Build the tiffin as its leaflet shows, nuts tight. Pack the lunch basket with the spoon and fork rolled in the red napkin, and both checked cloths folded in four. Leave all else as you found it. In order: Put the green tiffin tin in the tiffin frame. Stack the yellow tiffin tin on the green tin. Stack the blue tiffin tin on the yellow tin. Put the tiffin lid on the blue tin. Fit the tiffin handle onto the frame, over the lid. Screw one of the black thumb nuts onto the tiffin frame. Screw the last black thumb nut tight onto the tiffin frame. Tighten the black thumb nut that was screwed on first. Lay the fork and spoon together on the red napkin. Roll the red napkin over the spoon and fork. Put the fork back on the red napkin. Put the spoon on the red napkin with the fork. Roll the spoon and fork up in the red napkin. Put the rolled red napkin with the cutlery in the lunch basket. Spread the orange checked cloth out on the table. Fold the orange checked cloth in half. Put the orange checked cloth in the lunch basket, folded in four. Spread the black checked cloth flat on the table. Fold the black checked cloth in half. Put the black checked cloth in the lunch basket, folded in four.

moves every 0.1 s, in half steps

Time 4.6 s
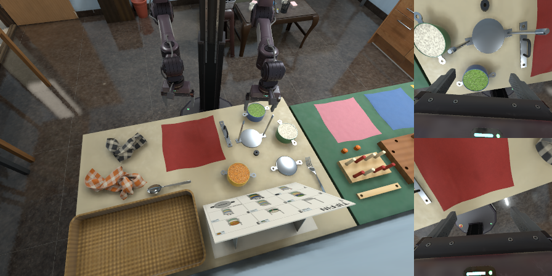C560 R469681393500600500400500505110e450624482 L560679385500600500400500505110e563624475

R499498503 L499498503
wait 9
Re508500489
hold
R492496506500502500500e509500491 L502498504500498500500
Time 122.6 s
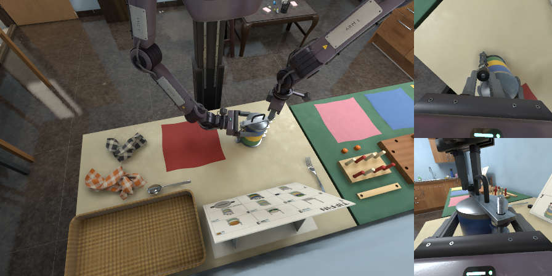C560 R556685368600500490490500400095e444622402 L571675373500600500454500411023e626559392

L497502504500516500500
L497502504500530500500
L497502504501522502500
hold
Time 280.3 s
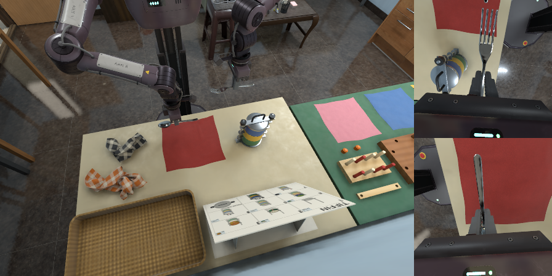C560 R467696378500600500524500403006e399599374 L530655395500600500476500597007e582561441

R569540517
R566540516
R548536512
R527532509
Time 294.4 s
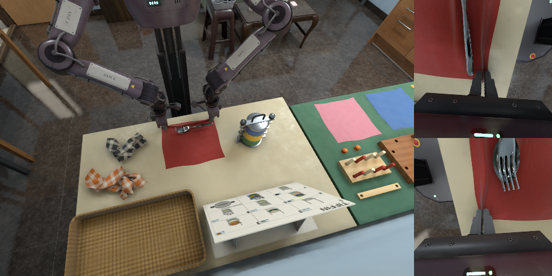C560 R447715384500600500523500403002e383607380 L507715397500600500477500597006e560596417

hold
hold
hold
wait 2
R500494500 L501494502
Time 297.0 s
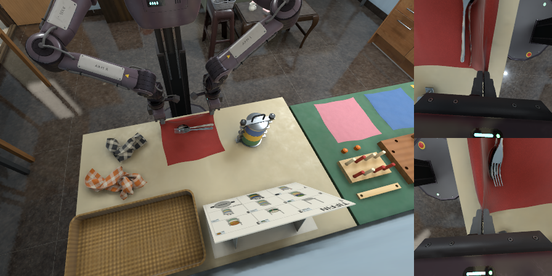C560 R447700383500600500523500403002e379601379 L507701397500600500477500597002e565589418

R493500526 L494498525
R494500528 L493500526
R493500526 L494500528
R494500523 L496500524
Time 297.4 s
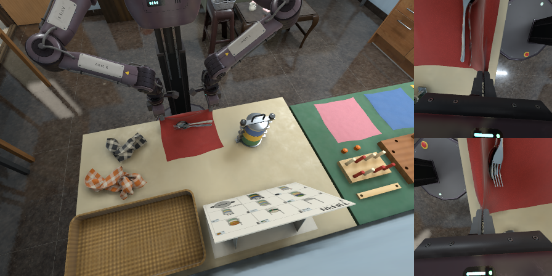C560 R446701389500600500523500403002e378602380 L505701403500600500477500597002e565589419

R497498508 L500498509
R502498490 L503498492
R505498482e512490492 L504498485
R503496483e512490492 L505498482
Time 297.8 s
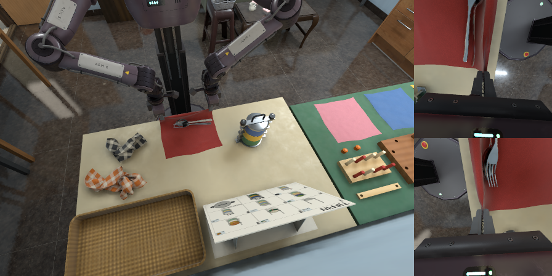C560 R446700388500600500523500403002e379601379 L506700402500600500477500597002e565589419

R504496485 L505496482
R504496485 L504496485
R505500482 L505500484499500498500
R504506480 L505506482
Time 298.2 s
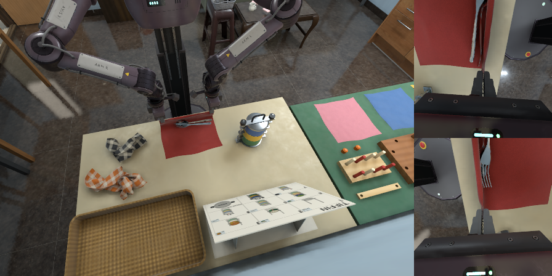C560 R447700384500600500523500403002e380600379 L507700398500600500477500597002e565589418

R504508480 L505508479
R504508480 L505508479
R504508480 L505508479
R505508482 L505508482
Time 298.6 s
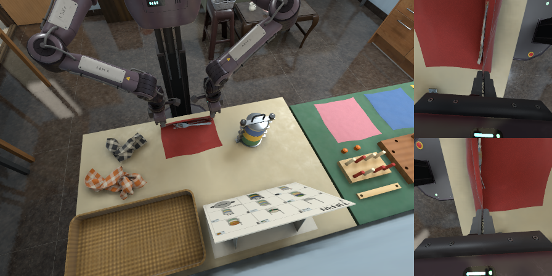C560 R448702379500600500523500403002e381601378 L508702393500600500477500597002e563590417

R504510485 L504510485
R503512487 L503512487
R503514487 L502514490
R501514488 L502514490
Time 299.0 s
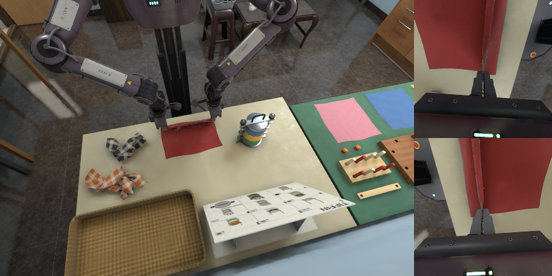C560 R449705375500600500523500403002e383602378 L509705389500600500477500597002e562591416

R502514490 L504514489e489502492
R503514492 L505514491
R502512495 L503512492
R499510498 L501510497
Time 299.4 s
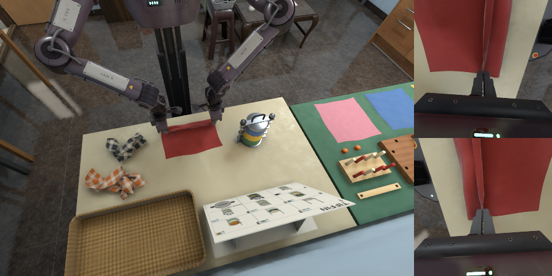C560 R450708373500600500523500403002e385603378 L509709387500600500477500597002e560592415

R499510498 L502510499
R501512497 L500510500
R501512497 L501510497
R499510498 L501510497
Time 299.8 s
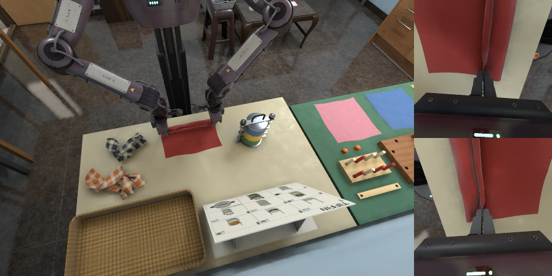C560 R450711372500600500523500403002e386604378 L509711386500600500477500597002e559594415

L500506500
R498500501
hold
hold
hold
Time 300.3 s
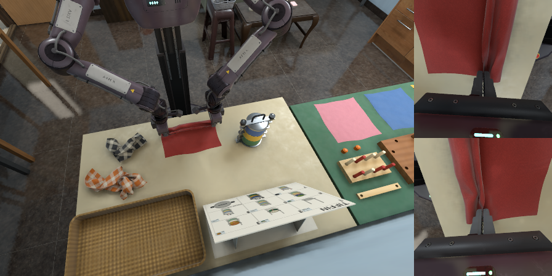C560 R450712372500600500523500403002e386605379 L509712386500600500477500597002e559594414

R499498498501500502512 L504498498500500500512
R499498494501500502522 L504496494500500500522
R502496490 L504496489
R501496488 L504496489
